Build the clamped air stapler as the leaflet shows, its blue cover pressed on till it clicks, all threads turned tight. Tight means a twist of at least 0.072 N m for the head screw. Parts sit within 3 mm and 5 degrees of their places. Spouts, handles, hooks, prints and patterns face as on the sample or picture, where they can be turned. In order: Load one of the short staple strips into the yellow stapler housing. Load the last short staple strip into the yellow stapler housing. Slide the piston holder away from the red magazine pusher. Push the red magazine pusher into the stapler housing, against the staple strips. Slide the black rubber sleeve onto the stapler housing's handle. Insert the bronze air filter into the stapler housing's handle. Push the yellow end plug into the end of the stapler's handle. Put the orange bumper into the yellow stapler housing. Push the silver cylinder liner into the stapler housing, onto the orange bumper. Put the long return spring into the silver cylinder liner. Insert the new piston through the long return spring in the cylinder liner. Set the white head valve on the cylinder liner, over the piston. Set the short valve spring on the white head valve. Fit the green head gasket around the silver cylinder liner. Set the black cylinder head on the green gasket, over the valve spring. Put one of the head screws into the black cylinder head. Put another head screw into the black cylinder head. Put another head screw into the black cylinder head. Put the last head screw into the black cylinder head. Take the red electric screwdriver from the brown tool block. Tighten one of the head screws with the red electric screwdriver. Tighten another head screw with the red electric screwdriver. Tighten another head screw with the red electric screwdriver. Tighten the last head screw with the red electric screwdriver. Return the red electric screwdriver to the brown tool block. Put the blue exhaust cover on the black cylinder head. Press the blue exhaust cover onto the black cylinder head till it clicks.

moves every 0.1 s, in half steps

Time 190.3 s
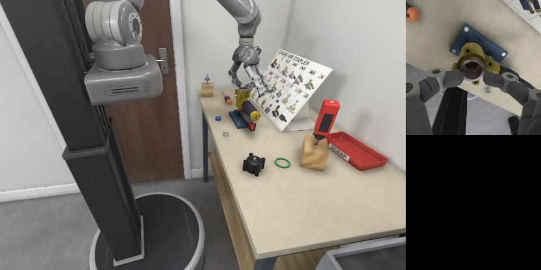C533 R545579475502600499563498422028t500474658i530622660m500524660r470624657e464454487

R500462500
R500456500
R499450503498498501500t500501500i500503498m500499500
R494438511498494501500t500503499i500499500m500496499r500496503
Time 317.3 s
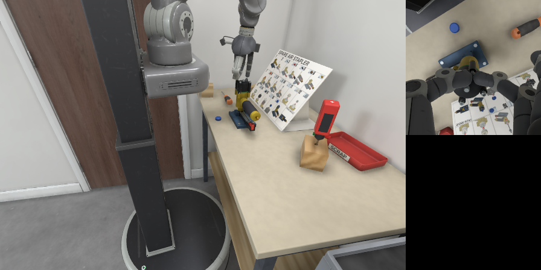C533 R539571481489599504536500593001t500486658i530595676m500510660r470595676e496422451

hold
R499504503
hold
hold
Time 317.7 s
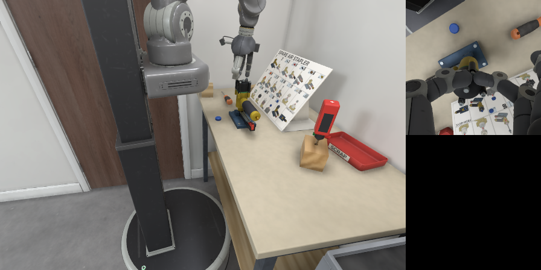C533 R539571481489599504536500593001t500486658i530595676m500510660r470595676e496422451

R502504499
R504502500
hold
hold
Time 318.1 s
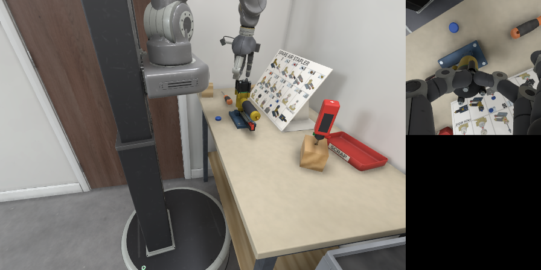C533 R539571481489599504536500593001t500486658i530595676m500510660r470595676e496422452

hold
R499504498
R497504497
R496502495
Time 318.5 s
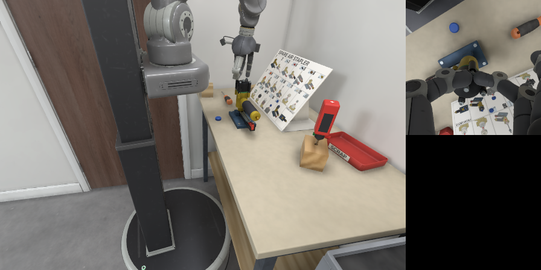C533 R539571481489599504536500593001t500486658i530595676m500510660r470595676e496422451

R496502495
hold
hold
hold
R501502502
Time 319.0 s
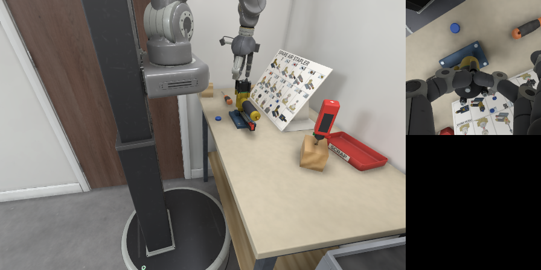C533 R539571480489599504536500593001t500486658i530595676m500510660r470595676e496422451

R501502504
hold
hold
hold
R500500500
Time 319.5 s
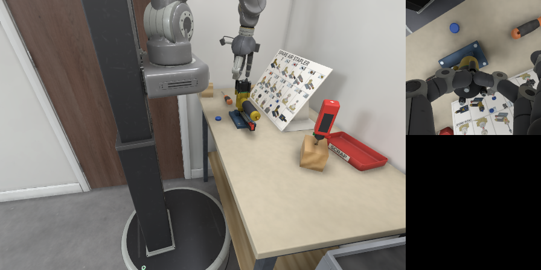C533 R539571481489599504536500593001t500486658i530595676m500510660r470595676e496422451

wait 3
Rt500503498m500495497
Rt500501500m500499500
Rt500499500m500501500
Rt500497500m500503500
Rt500495500m500504500
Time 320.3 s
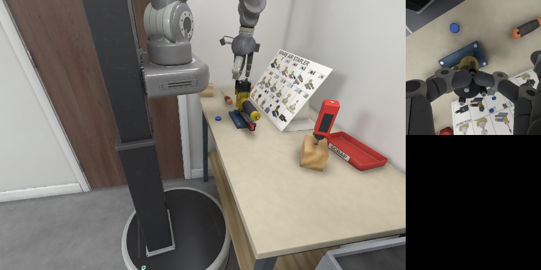C533 R539571481489599504536500593004t500484658i530595676m500512660r470595676e496422451

Rt500496500i500507497m500506500r500507497
Ri500517491m500504500r500518490
Ri500522486r500520488
Ri500519487r500518488
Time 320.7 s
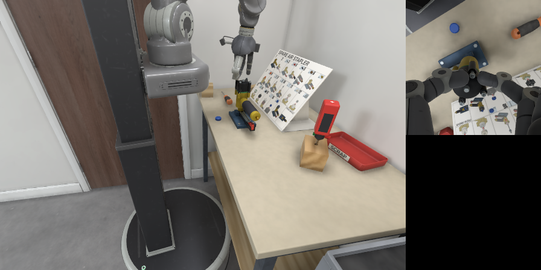C533 R539571481489599504536500593012t500481658i530613666m500516660r470612666e496422451

Ri500513490r500513490
Ri500508494r500509493
Ri500504496
Rr500503498
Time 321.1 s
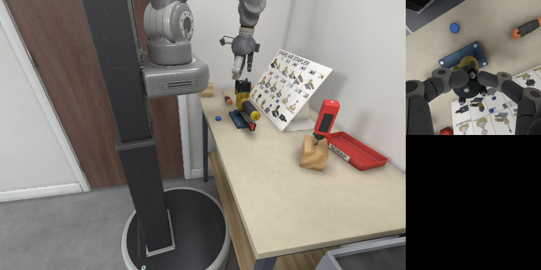C533 R539571481489599504536500593012t500481658i530623658m500516660r470624658e496422451

Rr500501499
Ri500501499
Rt500505500i500501499m500495500
hold
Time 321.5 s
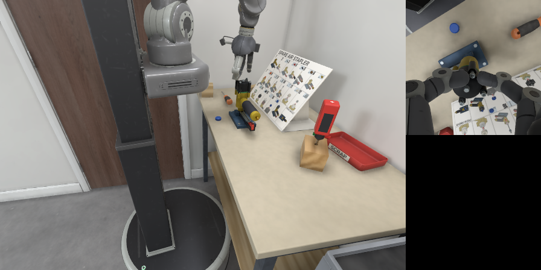C533 R539571481489599504536500593011t500482658i530624657m500516660r470622660e496422451

Rt500505500m500495500
Rt500504500m500495500
Rt500504500m500495500
Rt500499500m500498499
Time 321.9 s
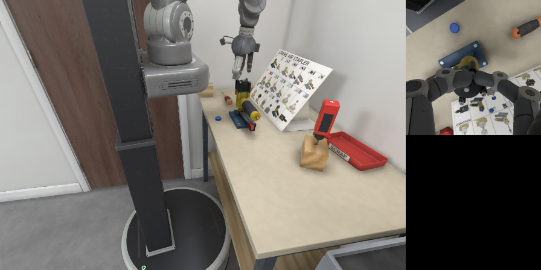C533 R539571481489599504536500593002t500486659i530624657m500511661r470621660e496422451

Rt500501498i500498502m500496497r500502498
Rt500503497i500495505m500493495r500498502
Rt500504497i500493506r500494505
Rt500505497i500492506m500493496r500492506
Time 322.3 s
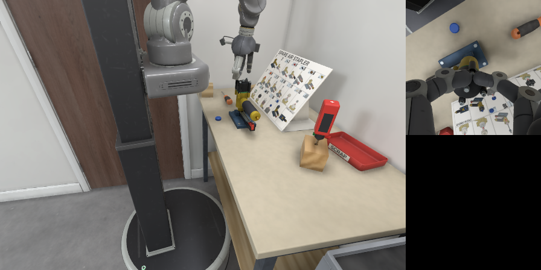C533 R539571481489599504536500593002t500485658i530619662m500510660r470617663e496422451

Ri500492506r500492506
Ri500492506r500494505
Ri500492505r500494504
R502498499i500492505r500496502
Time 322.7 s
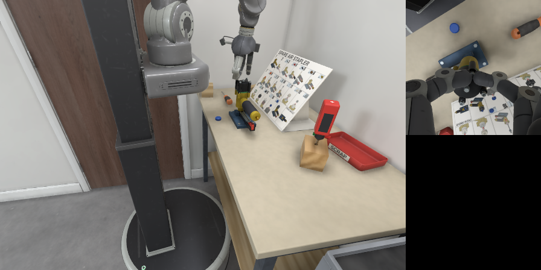C533 R539571481489599504536500593002t500485658i530611668m500510660r470610669e496422451

Ri500492505
R502498499i500492505
Ri500492505
Ri500493504
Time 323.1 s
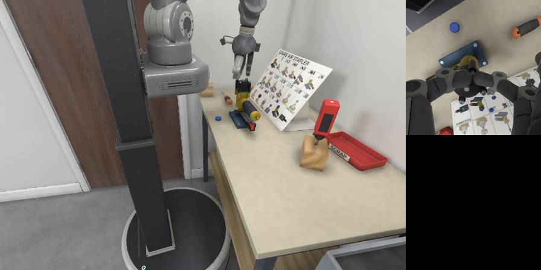C533 R539571481489599504536500593002t500485658i530600674m500510660r470602674e496422451

hold
hold
R501500497
hold
hold
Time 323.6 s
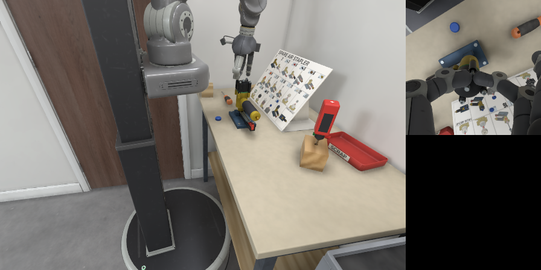C533 R539571481489599504536500593002t500485658i530597676m500510660r470602674e496422451

R498502501
hold
R500504500
hold
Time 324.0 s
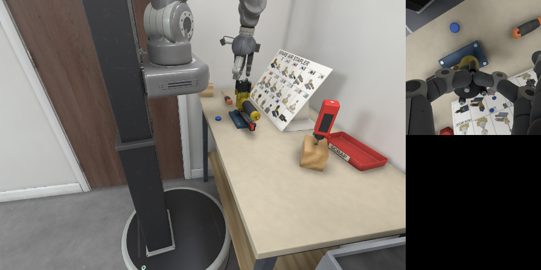C533 R539571481489599504536500593002t500485658i530597676m500510660r470602674e496422451

hold
hold
Rm500495498r500505497
Rt500501499m500498499r500502499
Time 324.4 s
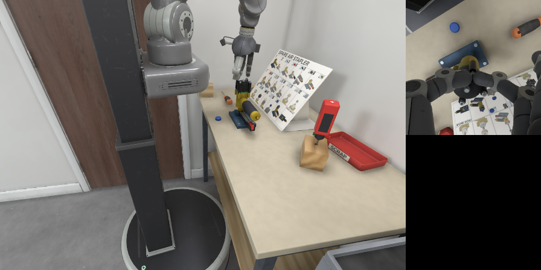C533 R539571481489599504536500593002t500485658i530597676m500510660r470602674e496422451

Rt500499500m500501500r500501500
Rt500497500m500502500
Rt500496500m500504500
Ri500510494m500506500r500508495
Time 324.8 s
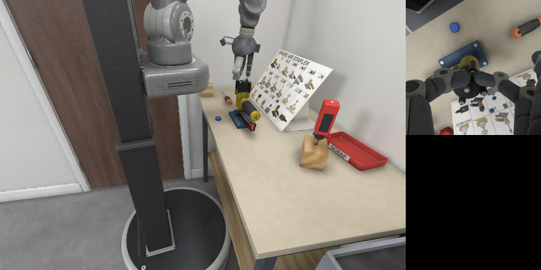C533 R539571481489599504536500593007t500483658i530597676m500513660r470603674e496422451

Ri500516490r500513491
Ri500520487
Ri500516489r500513490
Ri500512491r500512490
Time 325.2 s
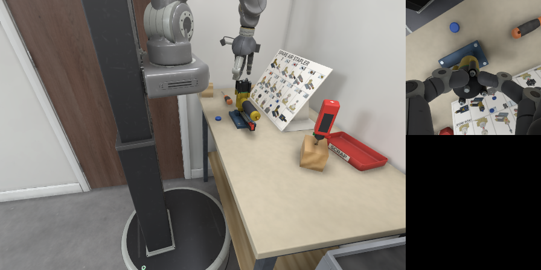C533 R539571481489599504536500593012t500481658i530618662m500516660r470615665e496422451

Ri500508494r500510492
hold
Ri500502498r500505496
R500498500r500504496
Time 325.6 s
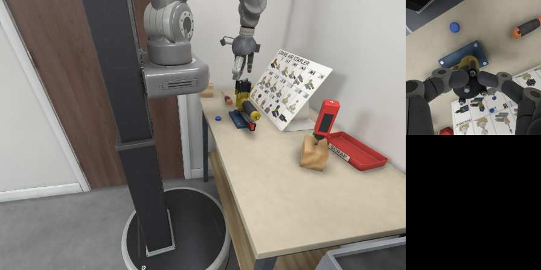C533 R539571481489599504536500593012t500481658i530623659m500517660r470622660e496422451

R500484500i500502498
R500470500i500504496r500503497
R499460498r500503497
R499454498t500496500m500504500
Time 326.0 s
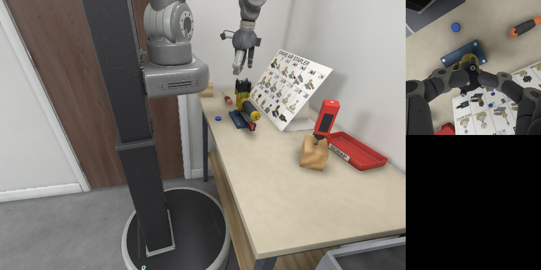C533 R539564481489599504536500593012t500481658i530622659m500517660r470621661e493420447

R501444497498504501500t500487501m500513500
R505438491497510499500t500481503m500520505r500503497
R513450480496522500500t500482506m500518506
R522470468496532500500
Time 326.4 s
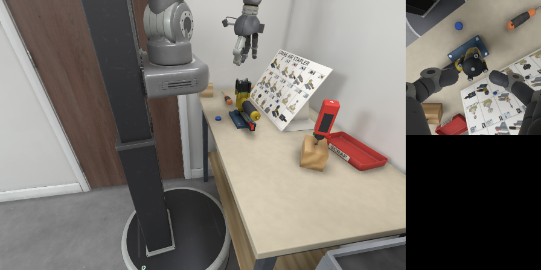C533 R540554478490599503544501590045t500466661i530622659m500534664r470619662e487417436

R529484458496536500500r500503497
R532490451495536498500t500497501
R536492445495536498500r500503497
R539496441495538498500r500503497
